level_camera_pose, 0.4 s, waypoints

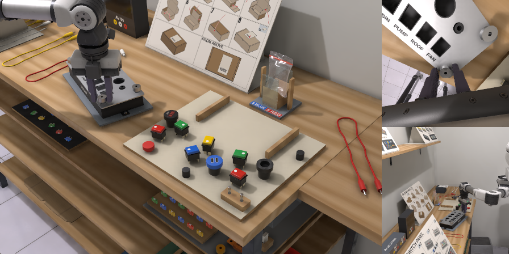R -248 669 1034, -1 100 0, 100 1 -5, 28. Base. Camera 736, -2 60 80, 100 4 0
R438667508499600500600501495028 B500500500

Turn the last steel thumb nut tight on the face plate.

R438667508499600500561501579028
